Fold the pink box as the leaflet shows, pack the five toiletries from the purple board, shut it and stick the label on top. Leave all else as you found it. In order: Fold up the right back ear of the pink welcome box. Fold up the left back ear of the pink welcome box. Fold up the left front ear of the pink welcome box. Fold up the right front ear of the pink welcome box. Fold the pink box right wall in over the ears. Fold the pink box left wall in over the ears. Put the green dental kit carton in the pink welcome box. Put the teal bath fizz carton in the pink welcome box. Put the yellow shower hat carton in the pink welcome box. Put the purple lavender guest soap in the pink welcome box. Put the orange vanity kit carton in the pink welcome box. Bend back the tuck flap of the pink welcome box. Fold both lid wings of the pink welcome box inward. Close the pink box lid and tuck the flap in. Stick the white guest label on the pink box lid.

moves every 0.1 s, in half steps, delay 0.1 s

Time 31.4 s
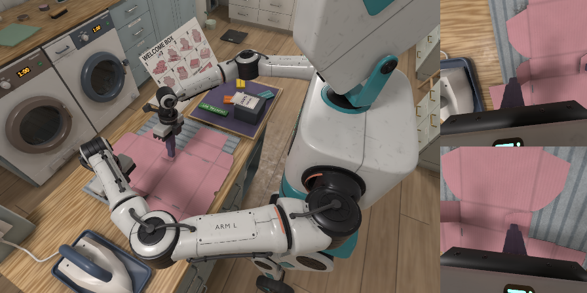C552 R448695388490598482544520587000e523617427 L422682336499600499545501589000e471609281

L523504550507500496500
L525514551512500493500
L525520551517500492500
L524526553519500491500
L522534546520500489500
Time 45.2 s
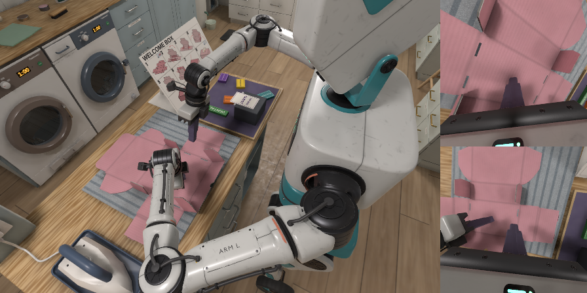C552 R467670391482598491543516589000e533599446 L461696362501594535483466593000e475621266

R398504549508502515500
R398510549508502515500
R405522547506502514500
R429554535503500509500
R456584522
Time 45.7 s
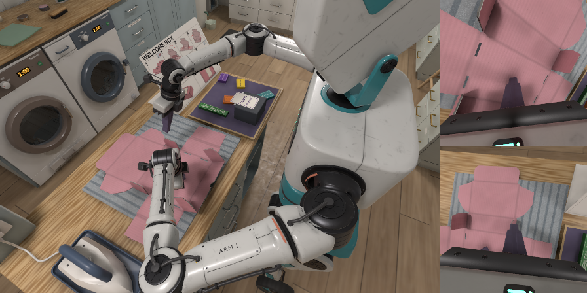C552 R441673403471596497543516589000e527605437 L461696362501594535483466593000e475621266

R476594512
R488580505
R510548495
R527514485
R527488487
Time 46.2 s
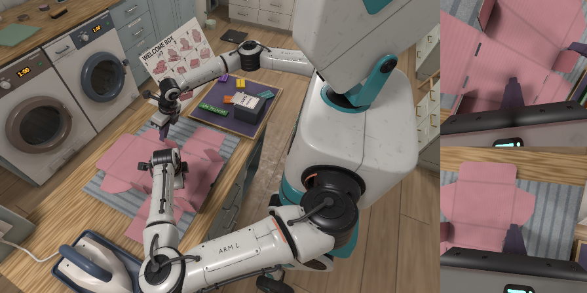C552 R438691405470595497542515589000e526613435 L461696362501594535483466593000e475621266

R527482485
R527474485
R530470482e506470514
R536468477
R541472475 L501520496
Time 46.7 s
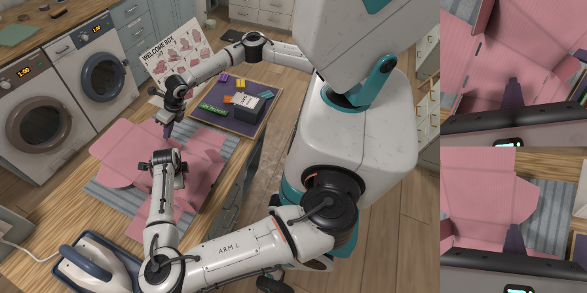C552 R444683402469595498542515589000e529606441 L462696362501594534484466593000e475621266

R545478474
R545484474
R548492472
R550502473 L502516494498498499540
R550512473 L501492488492486498540
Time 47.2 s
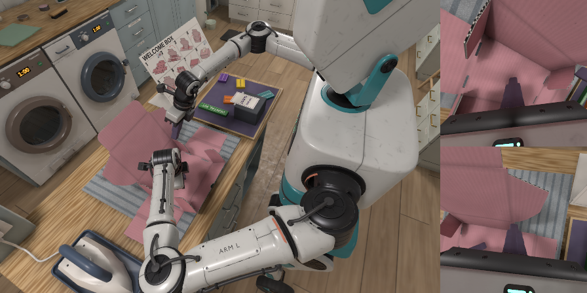C552 R455678396469595498542516589000e533602446 L462696362501594535483466593000e475621266

R545520476 L504464478487472494540
R534522483 L505440476487464494540
R524518490 L502430478487464494540
R512512495 L500432477487464494540
L504434474487464494534e495458503
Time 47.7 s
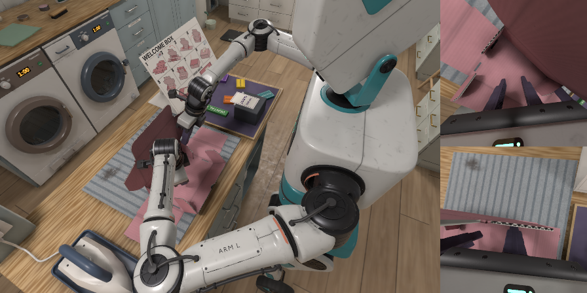C552 R463680392469595498542516589000e534602448 L463685357497597526460475588050e474615266

L507446462487466494500
L511464449487466494500
L514490439487464494500
L515512436487464494500
L515526436487464494500
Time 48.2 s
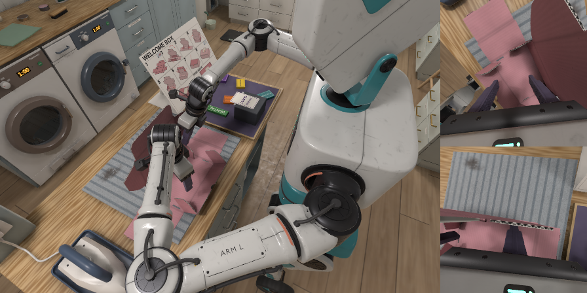C552 R463680392469595498542516589000e534602448 L465673346496599513431488572084e475608262

L517528436487466494500
L516528440487468494500
L513524448489470495500
L507516469493482496500
L501506488
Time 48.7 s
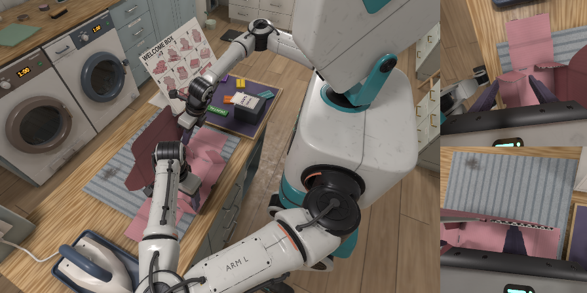C552 R463680392469595498542516589000e534602448 L469680330499600501412498547084e478610254

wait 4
L500500500
hold
hold
L488506507
L477510514500498500500e493500517
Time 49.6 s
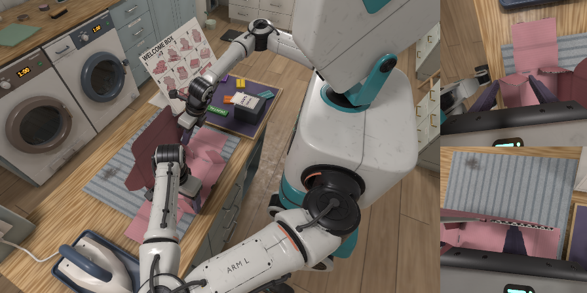C552 R463680392469595498542516589000e534602448 L469681328499600500411499545084e478610254

L470502516e491492516
L466488517
L459484519
L456490520
L458496521
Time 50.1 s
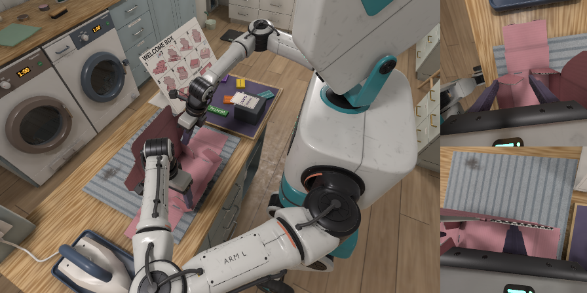C552 R463680392469595498542516589000e534602448 L461679333500600500410501544085e476608260

L458502521
L459508519
L463514518
L478516512
L493520502501500502483
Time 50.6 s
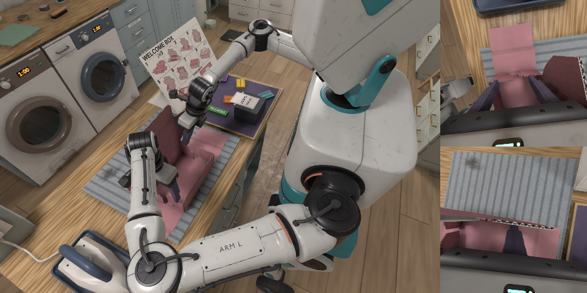C552 R463680392469595497542516589000e534602448 L451679338500600500410500544085e473609267

hold
hold
hold
R506506500
R513480506500500492500
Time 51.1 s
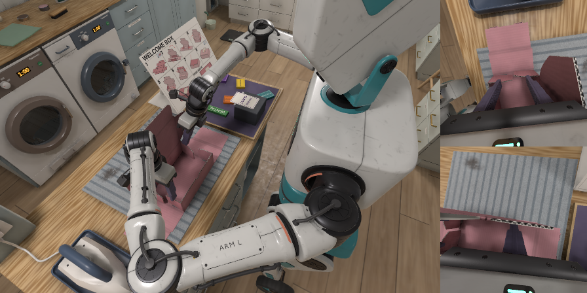C552 R464680392469595498542516589000e534602448 L450680338500600500410500544069e474609266

R523454515502500486500 L500514500500500500500
R541460537503500484500
R563486556501500484500
R574504566499500483500
R574510568501500484500
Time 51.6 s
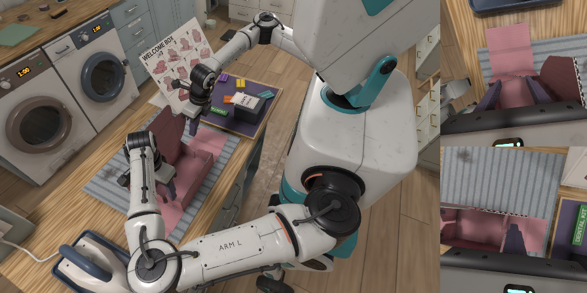C552 R475673401480598498544510589000e543598456 L450680338500600500410500544069e474609266

R565524569503500482500
R559540570501500482500e541506531
R547556568501500482500e532516524
R535566565501500484500e524526518
R522572546501500488500
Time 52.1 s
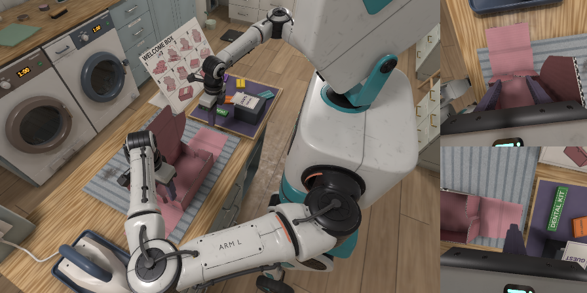C552 R491683420496600499544502590000e553602465 L450680338499600500410500544069e474609266

R511568526502500494500
R503554509
R499538504
R498520499
hold
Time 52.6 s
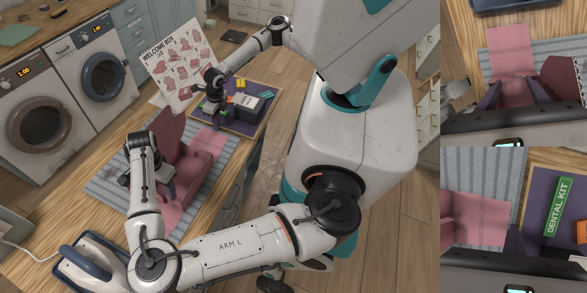C552 R494697425500600500544500590000e553608465 L450680338500600500410500544069e474609267

R498502499
hold
hold
R497502495
R495502490
R491502487
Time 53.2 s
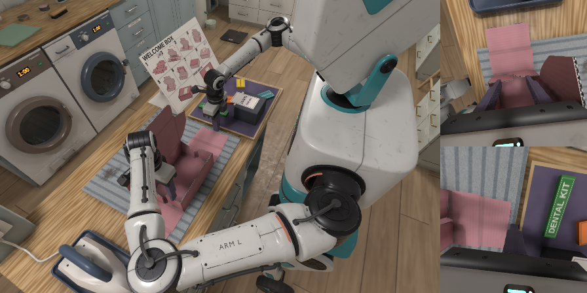C552 R493697424500600500544500590000e552608464 L450680338499600500410500544069e474609267

R493500489
R494492492
R494482492
R493472489
R491468487 L500514500
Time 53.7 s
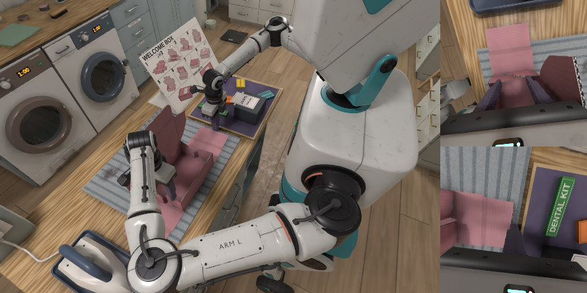C552 R493695423500600501545499589000e552607464 L450680338499600499410500544069e474609267

R489464482
R486460477
R482460470
R479464465495500503500
R477472458483498508500
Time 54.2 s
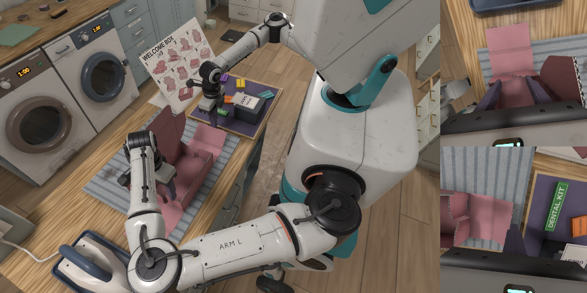C552 R490683418500600500545500589000e549602462 L450680338499600500410500544069e474609267

R477486458471498514500
R480506463463500518500
R484522470463500518500
R487542480463500518500
R490550485463500518500e553544524
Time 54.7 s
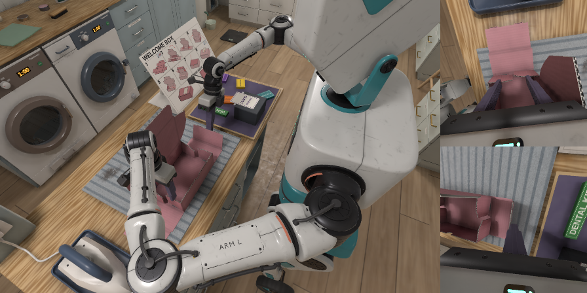C552 R486686409486595471542533585000e559610468 L450680338500600500410500544069e474609266

R492526485466500517500e549536519
R491492483466500517500e547530516
R488476478464500516500e542526512
R488478476466500515534
R491486483480500511500
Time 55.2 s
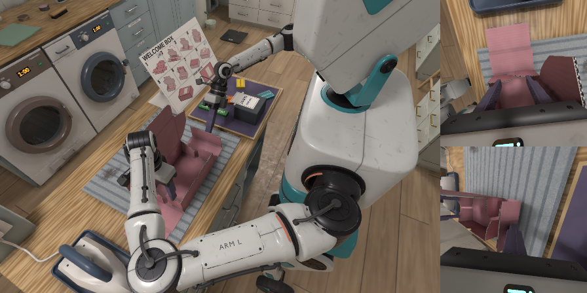C552 R484686405473579445535561571000e569617471 L450680338500600500410500544069e474609266

hold
hold
hold
hold
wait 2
R495512488486500506500
